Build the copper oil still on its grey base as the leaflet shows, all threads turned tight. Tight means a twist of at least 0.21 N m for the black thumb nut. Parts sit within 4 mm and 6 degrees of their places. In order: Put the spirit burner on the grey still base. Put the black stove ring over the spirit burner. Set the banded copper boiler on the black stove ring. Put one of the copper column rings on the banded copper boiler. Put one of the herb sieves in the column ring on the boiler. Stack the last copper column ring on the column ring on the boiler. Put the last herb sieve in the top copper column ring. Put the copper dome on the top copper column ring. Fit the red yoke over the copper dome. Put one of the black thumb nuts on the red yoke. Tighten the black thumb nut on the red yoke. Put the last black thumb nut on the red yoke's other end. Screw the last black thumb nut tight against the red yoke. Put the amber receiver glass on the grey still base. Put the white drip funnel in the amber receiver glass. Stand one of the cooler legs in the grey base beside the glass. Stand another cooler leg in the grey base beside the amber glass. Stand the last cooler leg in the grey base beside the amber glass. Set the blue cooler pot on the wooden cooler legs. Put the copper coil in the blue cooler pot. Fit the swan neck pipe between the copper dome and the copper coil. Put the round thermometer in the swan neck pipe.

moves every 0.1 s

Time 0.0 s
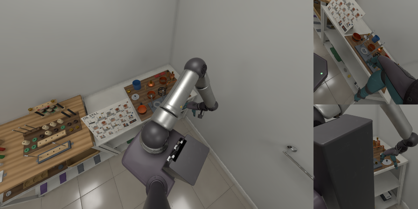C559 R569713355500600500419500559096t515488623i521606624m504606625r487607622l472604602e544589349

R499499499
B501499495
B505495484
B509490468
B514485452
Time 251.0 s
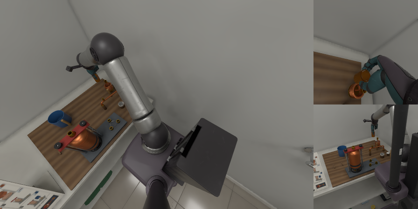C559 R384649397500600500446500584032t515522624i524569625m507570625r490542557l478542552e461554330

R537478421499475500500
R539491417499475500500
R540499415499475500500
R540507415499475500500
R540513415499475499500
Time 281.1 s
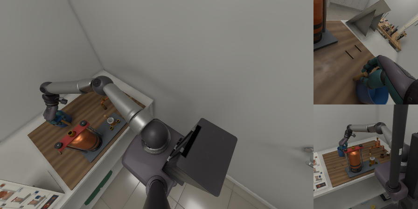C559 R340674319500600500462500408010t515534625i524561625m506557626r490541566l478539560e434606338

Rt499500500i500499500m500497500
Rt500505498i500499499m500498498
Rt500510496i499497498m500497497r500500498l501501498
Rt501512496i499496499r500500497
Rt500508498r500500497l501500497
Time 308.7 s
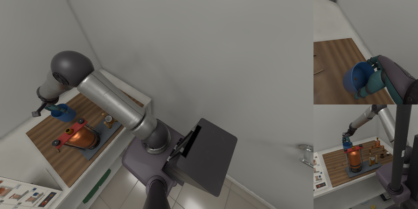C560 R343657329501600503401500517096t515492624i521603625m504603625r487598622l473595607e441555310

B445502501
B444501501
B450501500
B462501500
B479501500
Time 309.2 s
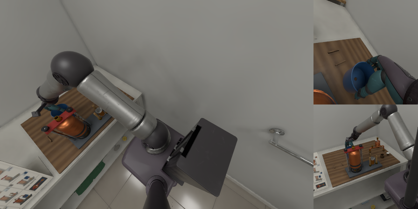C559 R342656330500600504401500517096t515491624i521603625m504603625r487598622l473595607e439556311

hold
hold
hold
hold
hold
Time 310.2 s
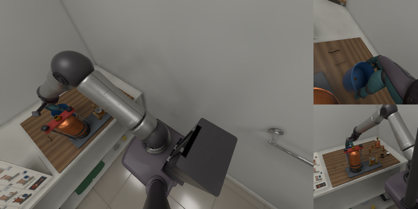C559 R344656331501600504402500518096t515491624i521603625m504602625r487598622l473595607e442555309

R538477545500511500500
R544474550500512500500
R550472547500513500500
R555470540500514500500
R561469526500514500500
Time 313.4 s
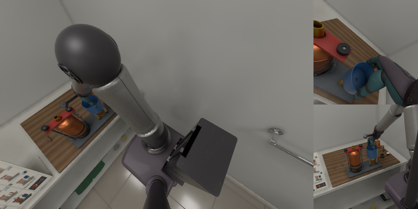C559 R393646340501600501419500558096t515491624i521603625m504602626r488597622l473596606e471533291

R502506500
R501506500
R501506500
R501505500
R501503500
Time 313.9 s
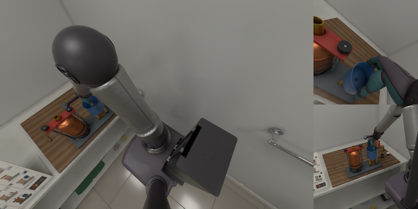C559 R393648340501600502419500558096t514490624i521602625m504602626r488597621l473596606e469533292

R501498500
hold
hold
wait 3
R501500500t500529504i499482503m501491500r500497501
Rt500509502i499494501m500497500r500499500l500501500
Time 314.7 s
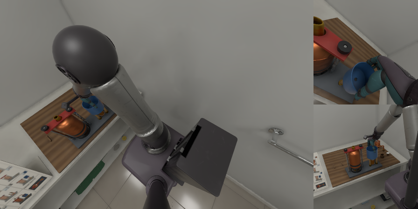C559 R393648340501600501419500558096t514490624i521602625m504602626r488597622l473596606e469533292

R501499500t500499500i500501500m500501500r500501500
Rt500498499i500503499m500503500r500503500l500503499
Rt500496498i500505498m500505499r500504500l500504498
Rt500491495i500508495m500510495r500515496l500512493
Rt501493496m500508496
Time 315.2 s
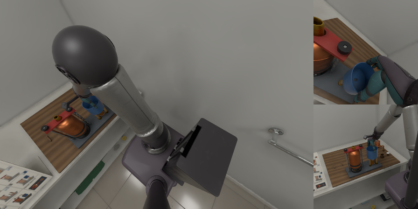C559 R393648340501600502419500558096t514484621i521607624m504608624r487605621l473602604e469533292

Rt501497498i500507496
Rt501500500i500503499r500502499l499503498
Ri500500501
R502497500l500501499
R502486500t499500500i500499500
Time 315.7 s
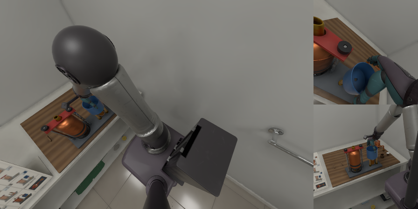C559 R393648340501600502419500558096t516481619i521613621m504613622r487613618l472610598e469533292

R502475500l500501499
R501475500
R501483500
hold
R501497500
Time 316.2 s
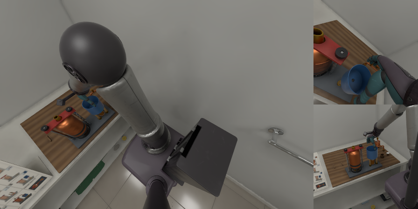C559 R393641340501600502419500558096t515481619i521612620m504613622r487613618l472608600e474531291

hold
hold
hold
Rt500501501i501499501r500499501
Rt500503502i501497502m501498501r500478503l500495503
Rt500505503i502495503m502496502r501447491l502464507
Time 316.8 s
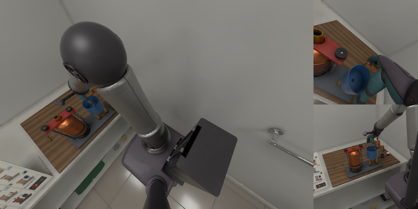C559 R393641340501600502419500558096t515482620i522611621m504612622r487606620l473606601e474531290

Rt500506503i502495503m502494503r502434462l506437487
Rr502455447l506442459
Rl505472457
Rl501496474
Ri500499500r500501497
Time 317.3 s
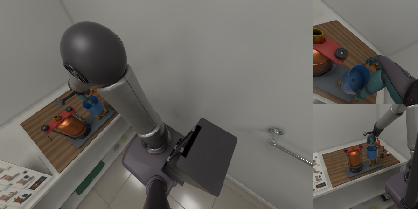C559 R393641340501600502419500558096t515488623i524607624m506607625r490540567l479538564e474531290

R501498502t500505501i500494501m500493500r500500499l500501496
R497492514500501500500t500512501i500485501m500487500
R493488530500502501500t500513501i500485501m500487501
R487492550500503501500t500513500i500488500m500487500
R483500565500503501500t500512500i500488500m500488500
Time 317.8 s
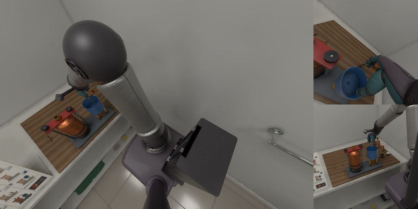C559 R391638347501600502420500559073t515502624i523589625m506591625r490540566l478539560e473532294

R480509575499504500500t500512500i500488500m500488500
R479513579499504501500t500513500i500488500m500488500
R479515580500504501500t500511500i500495500m500489500
R480515580500504501500t500503500i500495500m500495500
R479515580500504501500t500502500m500497500
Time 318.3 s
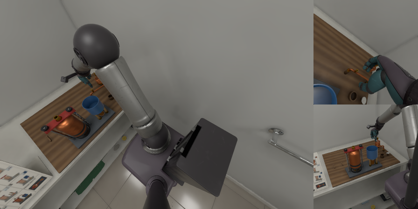C559 R383643376501600501423500563040t515519624i523575626m506573625r490540566l478539560e463542314

R479515580500504501500t500502500
R479515580500504501500t501514497i500494498m500493498r500500498l501500498
R479515580501505501500t501505499i500497499m500498499r501500500l501500500
R479515578501504501500t500498501i500502501m500501501r500500501
R480517573501504501500i500504501r500500501l500500501
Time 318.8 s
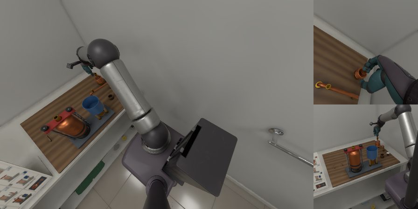C559 R374649407501600500426501568030t515525624i523570625m506570625r490540566l479539559e454562333

R485523555500503501500
R492528534t500499500
R496523515
R499513505501501501500
hold
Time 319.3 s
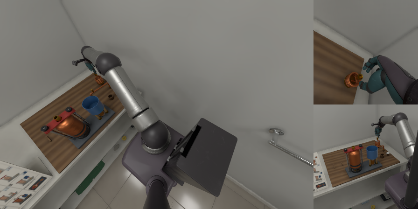C559 R370658422500600500428500570036t515521625i523573625m506572626r490540566l479539560e450579342

hold
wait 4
R500499499
hold
hold
R500514498t500506500i500496500m500494500
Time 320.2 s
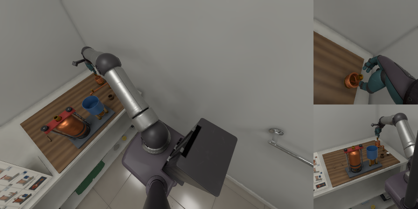C559 R370658422500600500428500570036t515521625i523573625m506572626r490540566l479539560e449579342

R500527497
R500529497t500505500i500496500m500494500
R500519498t500505500i500496500m500494500
R501507499t500505500i500496500m500494500
R501500499t500505500i500496500m500494500
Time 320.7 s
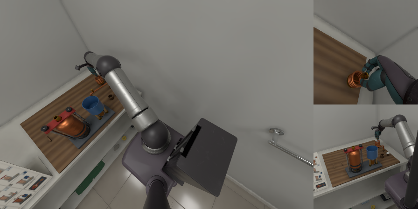C559 R370666421500600500428500570020t515530625i523566625m506562626r490540566l479539560e448583343

Rt500502500i500495500m500499499
Rt500500499i500495500
Ri500495500
Ri500495500
Rt500504499i500499499m500498499
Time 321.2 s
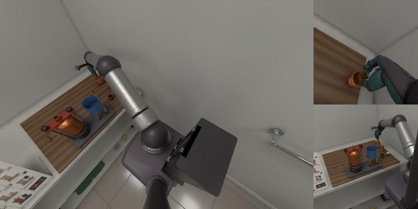C559 R370666421500600500428500570017t515529624i524560626m506562625r490540566l479539560e448583343

Rt501513497i499496498m500495498r500501498l500500498
Rt502520494i499493497m500492497r500500497l501500497
Rt502516495r500500497
Rt501514496r500500497l501501497
Rr500500497
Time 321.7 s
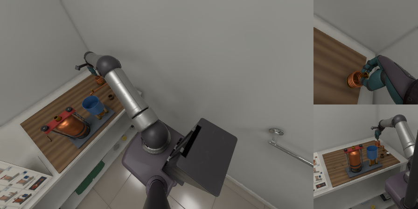C559 R370666421500600500428500570013t515532624i524559625m506561625r490540563l479539556e448583343

Ri498493498r500500497l500500498
Rr500500497l500500498
hold
Rr500501497l500501498
hold
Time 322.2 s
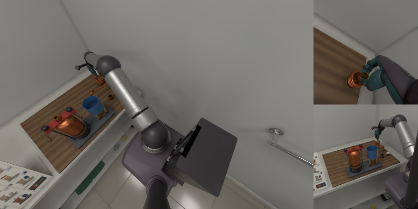C559 R370666421500600500428500570013t515532624i524559625m506561625r490540558l479540553e448583343

R501497499
R501487499r500501499l500501499
R502474498
R504454491t501515495r499501499l500501499
R507440480t501517494i498492497m500491496r499501499
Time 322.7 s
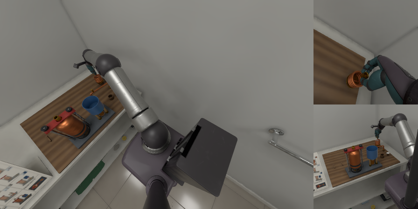C559 R370660421500600500429500570013t515532624i524559625m506561625r490542556l478542551e449579342

R511431464t502520493i498490496m500490495
R516430449m500489495
R519432440r500501500
R521433435t502521493
R521435433
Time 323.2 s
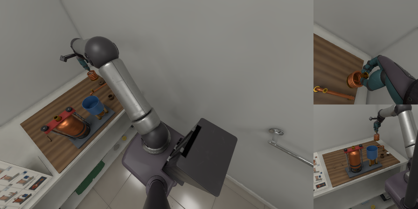C559 R375634403499600501429499570013t515532624i524559625m507561625r490543556l478542551e457554327

R522437431500499500500
R522440428
R523443426
R524448423
R525453421500500500500
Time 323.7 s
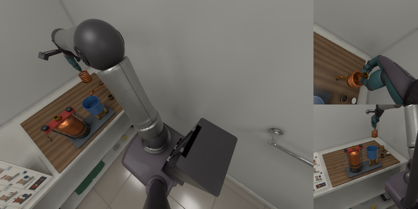C559 R383612376499600501428498569013t515532624i524559625m507561625r490543556l478542551e471535304

R526459418
R526469417
R524495423
R521524435
R514555456
